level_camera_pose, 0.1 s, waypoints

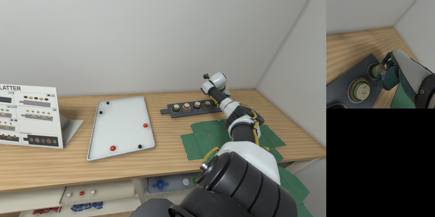R 392 539 686, 0 100 0, 86 0 51, 17, tips 17 24 107, 17 67 108, 6 46 62, -10 42 56, -22 42 51. Base. Head -46 40. Camera 586, 2 67 74, 100 -3 0
R598635422500600500586500551017t500500500i500500500m500500500r500500500l500500500 B500500500 E500500

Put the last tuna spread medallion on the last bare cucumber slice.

R599639422500600500586500552002t500503498i500494498r500499500 B501500500 E502499
